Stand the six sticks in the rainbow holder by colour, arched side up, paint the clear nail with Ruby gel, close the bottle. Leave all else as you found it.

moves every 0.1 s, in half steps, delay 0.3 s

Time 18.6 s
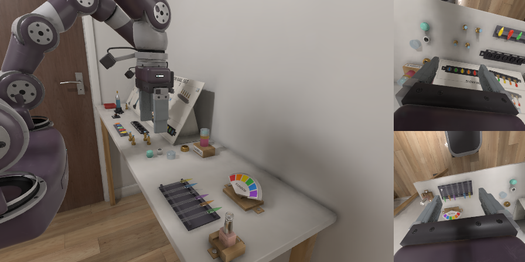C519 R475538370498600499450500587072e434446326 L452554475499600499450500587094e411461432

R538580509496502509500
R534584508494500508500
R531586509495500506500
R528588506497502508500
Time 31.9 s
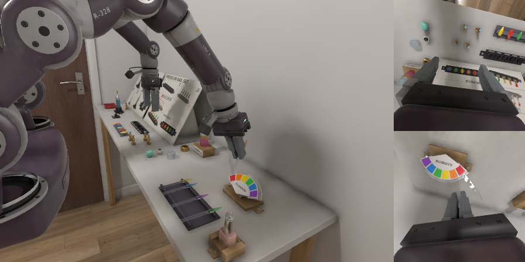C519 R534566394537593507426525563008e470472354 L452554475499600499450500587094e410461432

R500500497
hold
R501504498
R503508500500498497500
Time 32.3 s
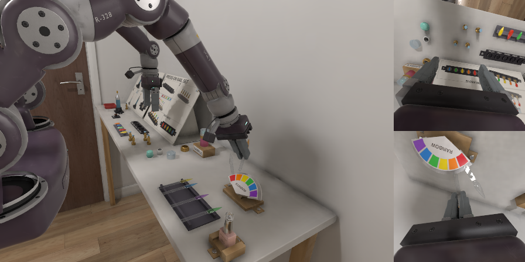C519 R538568398547587514425531558008e470474355 L452554475499600499450500587094e410461432

R504508501
R503506500
R499506494
R497510490499502502500
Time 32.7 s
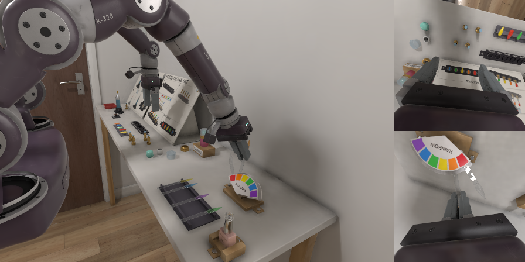C519 R539569398547587514425532558008e471475356 L452554475499600499450500587094e410461432

R495514484
R491518478499500502500
R489520474499500502500
R490516477
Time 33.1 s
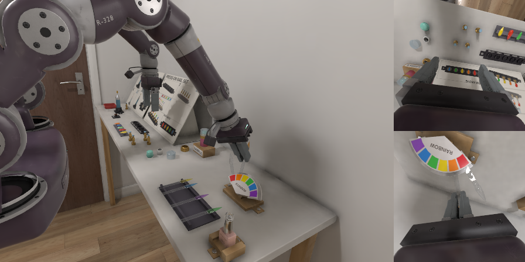C519 R539570398547587513425532558008e471476356 L452554475499600499450500587094e410461432

R493510482
R495506486e507496500 Le502504501
hold
hold
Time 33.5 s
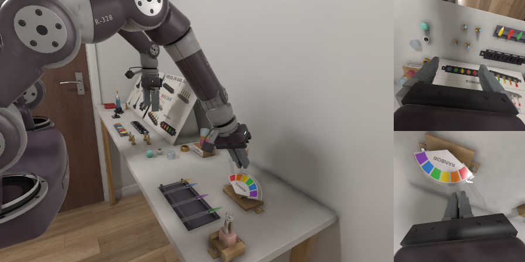C519 R538574394546588512425532558008e471476355 L452554475499600499450500587094e410461432

hold
R498502496499500502509
hold
hold
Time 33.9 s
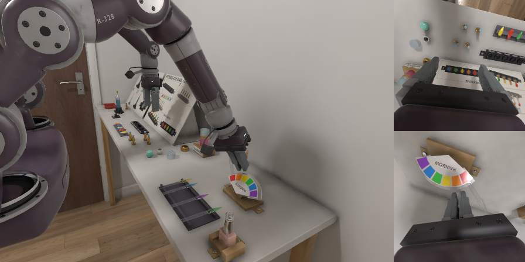C519 R537575392546588512425532558008e472475355 L452554475499600499450500587094e410461432

hold
R495494496
R486480492
R472468487500502500500
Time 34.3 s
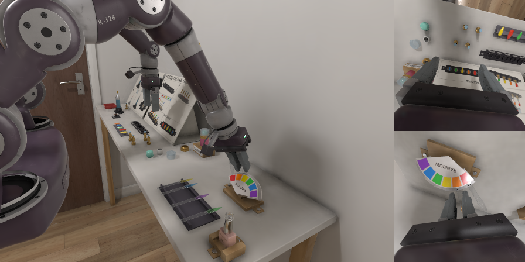C519 R537575392546588512425532558017e472475355 L452554475499600499450500587094e410461432

R451464483497510510500
R429472481493518525500
R414484487491522531500
R408498493490522533500
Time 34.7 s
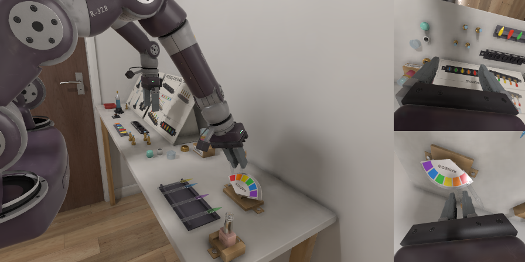C519 R534572391546588511425532558017e470472353 L452554475499600499450500587094e410461432

R406508494490522533500
R408512495492522534500
R408518498492522534500
R410526499492522534500
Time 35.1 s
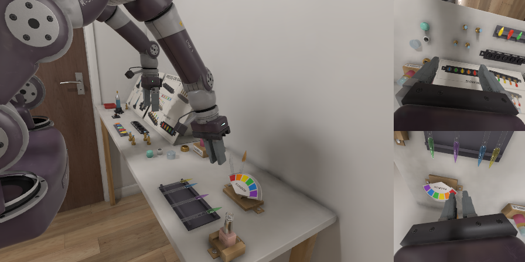C519 R515568388526596500430519569017e464466353 L452554475499600499450500587094e410461432

R413534499492522534500
R421542498492522534500
R440544500492522534500
R463540499491520531500
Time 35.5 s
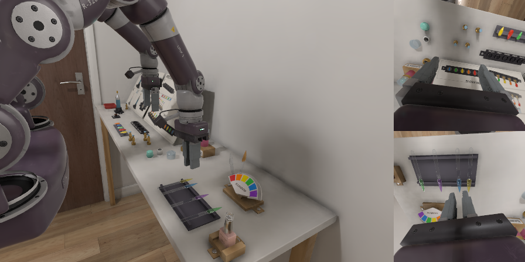C519 R496573388503600491439508578017e462467356 L452554475499600499450500587094e410461432

R481526498495512519500
hold
R497500498502502501500
hold
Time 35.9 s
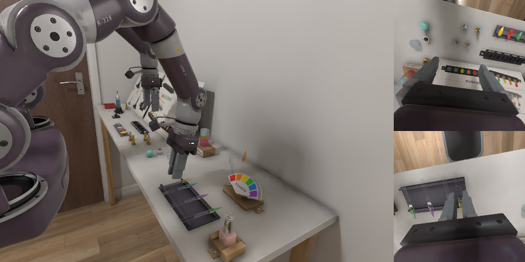C519 R486581388481597487449502586017e466474362 L452554475499600499450500587094e410461432

R500500497
R501514496
R502526491
R500526493
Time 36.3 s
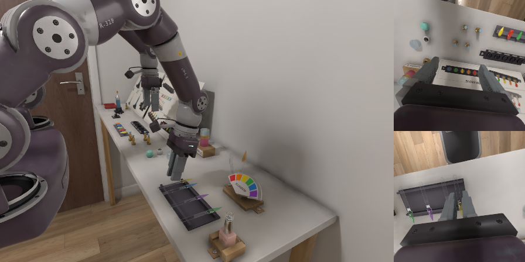C519 R485582388478597487451500587017e467475362 L452554475499600499450500587094e410461432

R501520496
R500510497
hold
hold
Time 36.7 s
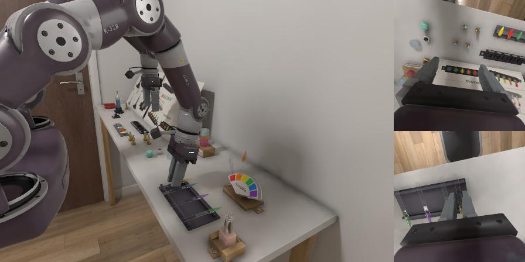C519 R485587387478597487451500587017e468478363 L452554475499600499450500587094e410461432

R498500499500500500490
hold
hold
hold
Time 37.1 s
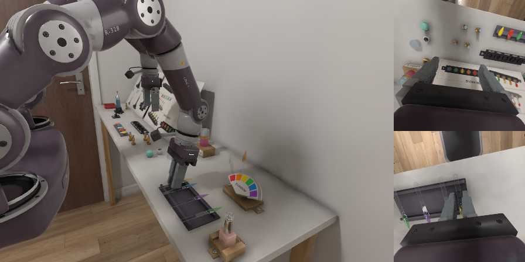C519 R485588387478597487451500587012e469479363 L452554475499600499450500587094e410461432

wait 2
R500478497
R504454498501500498500
R528436499506496489500
R558430499511494478500
R581438499515494471500
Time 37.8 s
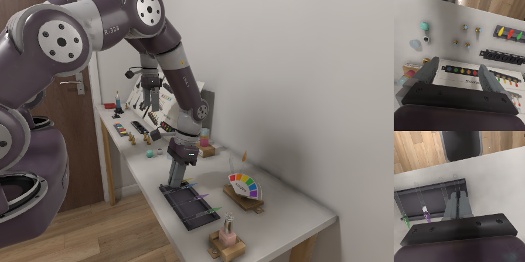C519 R485587387478597487451500587008e468478363 L452554475499600499450500587094e410461432

R594450499513492470500
R604460499513492470500
R607466501514492468500
R607474501514494468500
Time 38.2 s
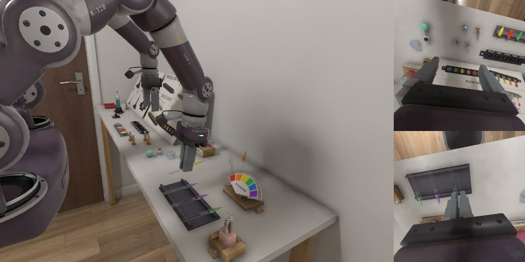C519 R496573387492599494448501585008e465469356 L452554475499600499450500587094e410461432

R609478502514494468500
R610484503514492468500
R608492507514492468500
R591504509514494468500
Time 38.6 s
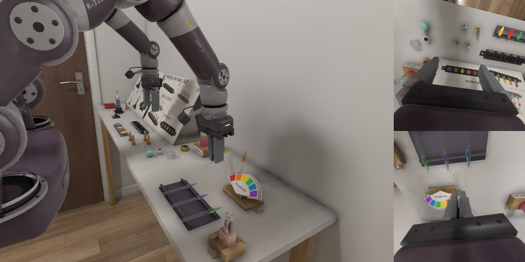C519 R519566388514599504444504583008e468467351 L452554475499600499450500587094e410461432

R567510511513494470500
R535508507509496479500
R510502503504498491500
hold
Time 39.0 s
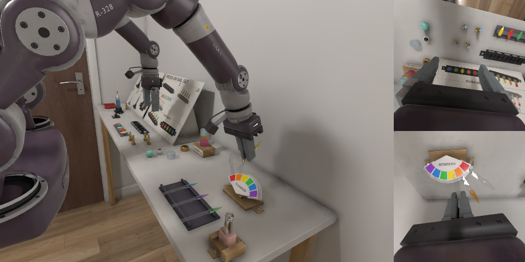C519 R541565389534593515441509580008e474471349 L452554475499600499450500587094e410461432

hold
R502504501501500498500
R505508504
R505508504
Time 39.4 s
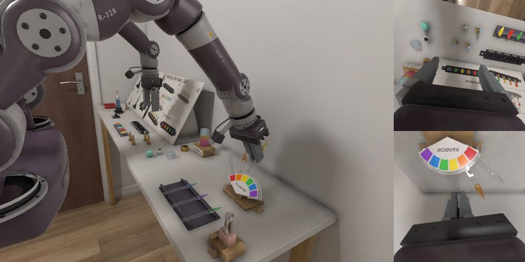C519 R546566390542589519440511580008e475473349 L452554475499600499450500587094e410461432

R502506501
R498506496
R493510492
R488516489499500502500
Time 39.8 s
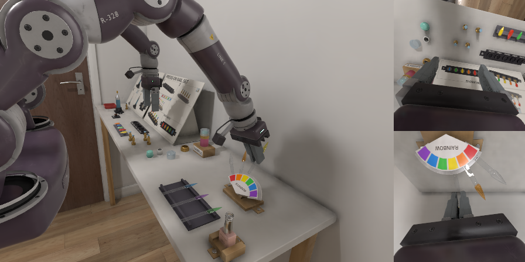C519 R547567391542588519440511580008e476474350 L452554475499600499450500587094e410461432

R485520484498500503500
R485520484
R484516485
R487514488
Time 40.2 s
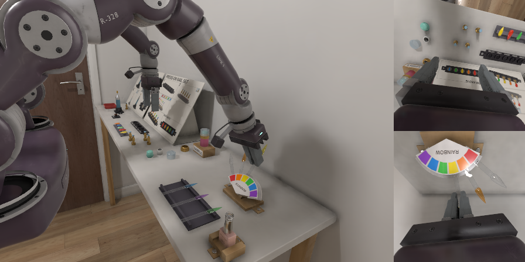C519 R545569390542589519440511580008e476475350 L452554475499600499450500587094e410461432

R492506491
hold
hold
hold
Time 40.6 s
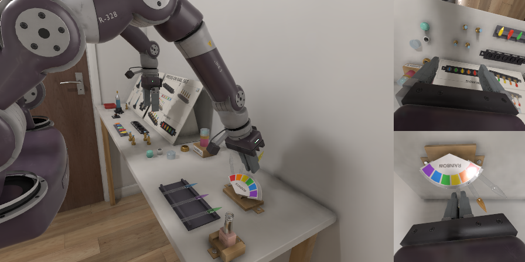C519 R543573387541589518440511579008e476475349 L452554475499600499450500587094e410461432

R498498499500500500509
hold
R498498499
hold
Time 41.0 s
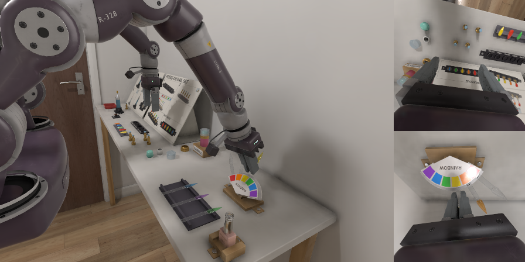C519 R542573387541589518440511579008e476474349 L452554475499600499450500587094e410461432

R492490494
R481474488
R462466474496502509500
R439468454490506523500
R423480439486508532500
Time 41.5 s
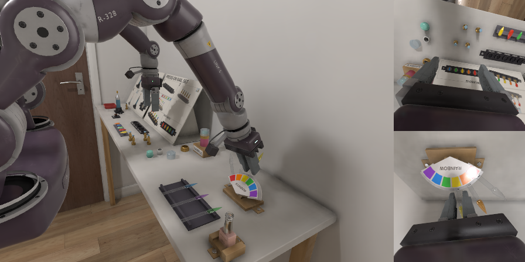C519 R542573387541589518440511579017e475474349 L452554475499600499450500587094e410461432

R417498434483510535500
R418514433484510538500
R421522432484510538500
R422534434483510539500
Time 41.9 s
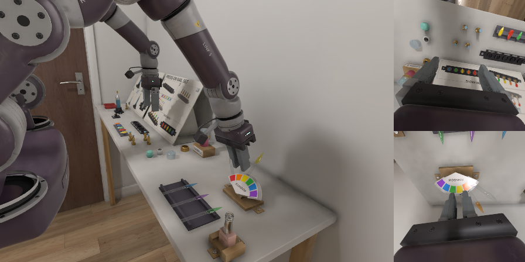C519 R530567378530595512442508581017e470466344 L452554475499600499450500587094e410461432

R424544435481510538500
R437550447482510537500
R455550463483510535500
R473540479487508530500
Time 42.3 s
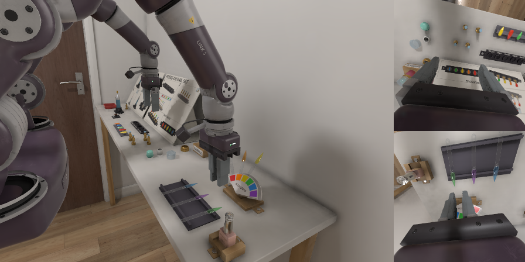C519 R516571366508600501446504584017e470465341 L452554475499600499450500587094e410461432

hold
hold
R497498498
hold
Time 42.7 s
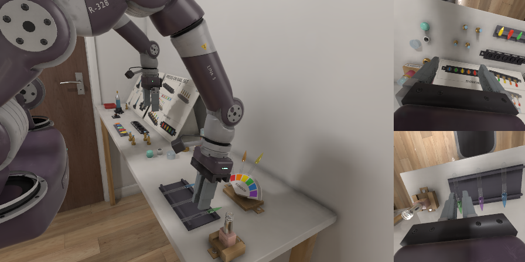C519 R504582356479597488452500588017e477472343 L452554475499600499450500587094e410461432

R500506497
R503518492500502500500
R503526492
R501524496
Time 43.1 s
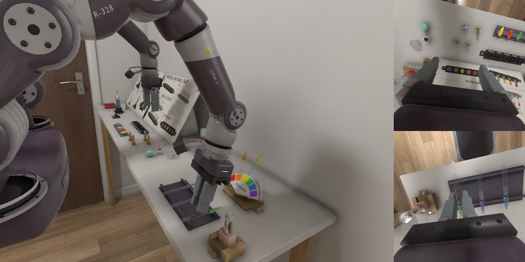C519 R503582356477597488452500588017e478473343 L452554475499600499450500587094e410461432

R500516497
R498506499
hold
R500498500500500500490
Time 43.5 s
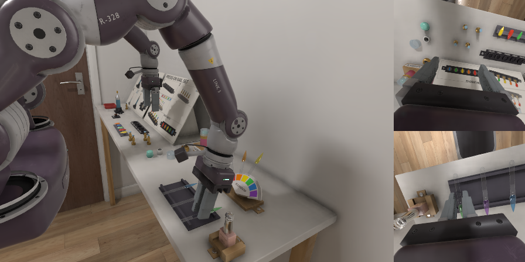C519 R504587355477597488453500588017e481476344 L452554475499600499450500587094e410461432

hold
R498498499
hold
hold
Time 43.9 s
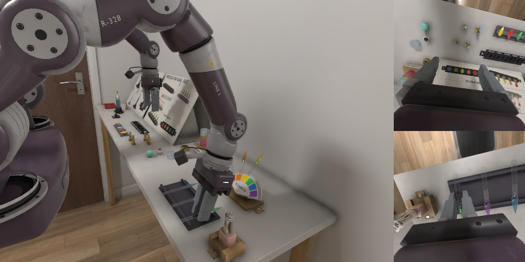C519 R504588355477597488453500588011e481477344 L452554475499600499450500587094e410461432

hold
hold
hold
R500498500
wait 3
R498476499
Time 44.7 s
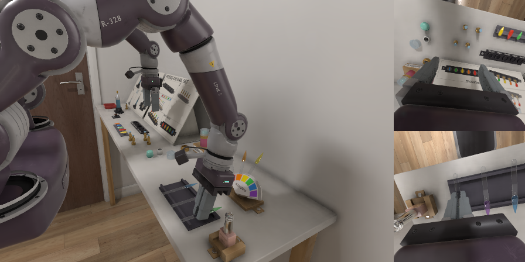C519 R504588355477597488453500588008e481477344 L452554475499600499450500587094e410461432

R502454501501500498500
R519438512507502488500
R540434523514506478500
R559440532518506473500
R571450539518506473500
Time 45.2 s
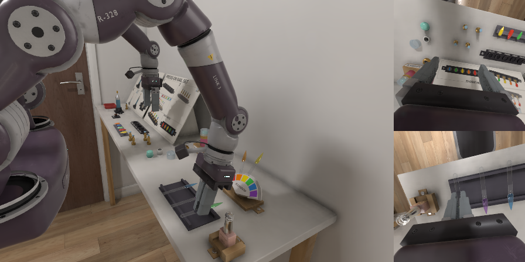C519 R505584355477597488453500588008e479474343 L452554475499600499450500587094e410461432

R580460543519506472500
R582466545519508472500
R583472546519508472500
R583478546519506472500
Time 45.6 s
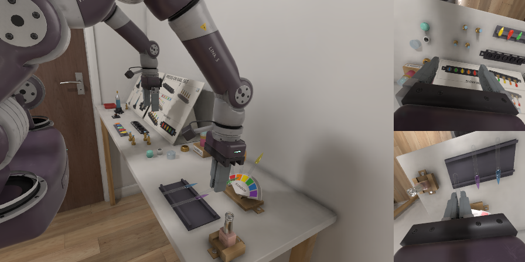C519 R516571362495600500456498590008e474467340 L452554475499600499450500587094e410461432

R586486545519506472500
R585494544519506472500
R571504539520506470500
R553510530519506472500
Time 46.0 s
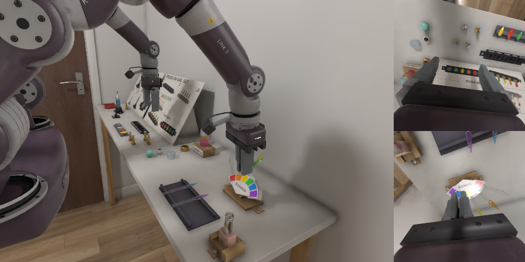C519 R532566371513598512460494592008e475468340 L452554475499600499450500587094e410461432

R529508515513504482500
R509502502506502492500
hold
hold
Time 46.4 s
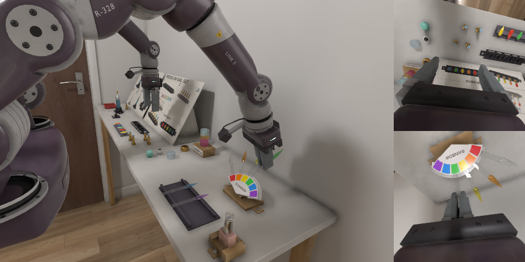C519 R550566380535590525463489592008e479473342 L452554475499600499450500587094e410461432

hold
hold
R502504501
R503508502
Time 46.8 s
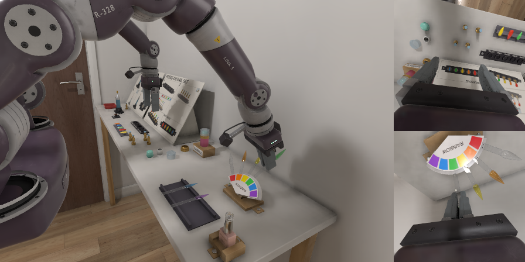C519 R551566381538589527463488592008e479473342 L452554475499600499450500587094e410461432

R503508502
R502506501
R496506499499500502500
R491512498
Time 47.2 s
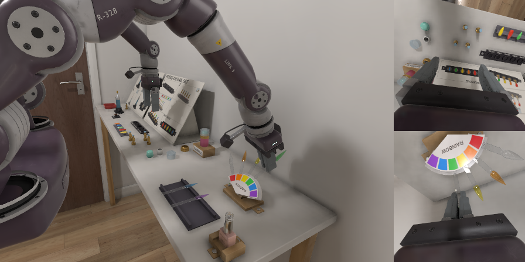C519 R552567381538589527463488592008e480474342 L452554475499600499450500587094e410461432

R485516496500500503500
R480520493500500503500
R476522492
R478518493500500500500
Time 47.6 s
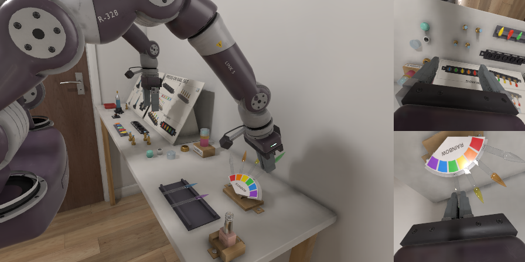C519 R551569381537589526463488592008e480475343 L452554475499600499450500587094e410461432

R482512494
R490506497
hold
hold
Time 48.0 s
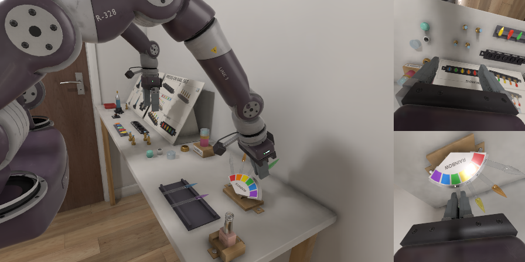C519 R546573380536590526463488592008e480475343 L452554475499600499450500587094e410461432

R497502498499500502509
hold
hold
hold
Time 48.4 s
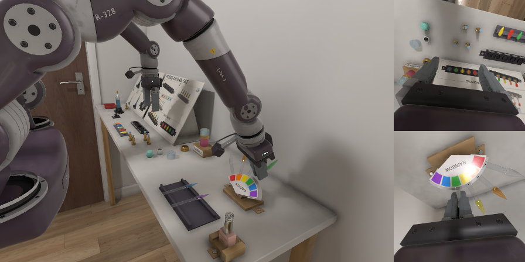C519 R546573380536589526463488592008e479475343 L452554475499600499450500587094e410461432

R491488496
R480472490
R458464486496498505500
R430468487489494517500
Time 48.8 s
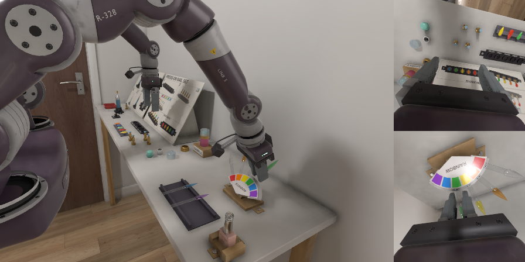C519 R546574380535590526463488592017e480475343 L452554475499600499450500587094e410461432

R409480494483492525500
R402492501481492525500
R398504505479490527500
R398512508481490528500
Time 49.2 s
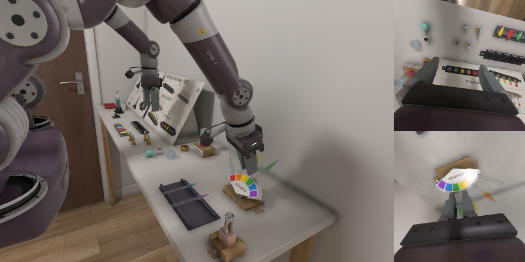C519 R535567378528593522462490592017e474468341 L452554475499600499450500587094e410461432

R398518508481490528500
R401522508481492528500
R403530509481492528500
R407540510481490528500
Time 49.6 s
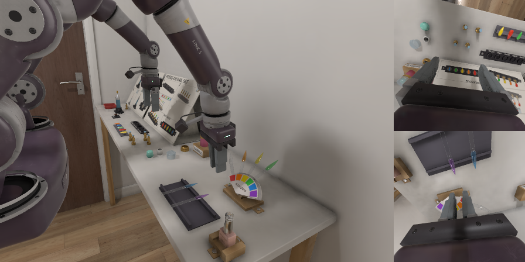C519 R514569379509599510457495590017e467464344 L452554475499600499450500587094e410461432

R422546506481490528500
R446546502481492528500
R468536499486494522500
R485518496
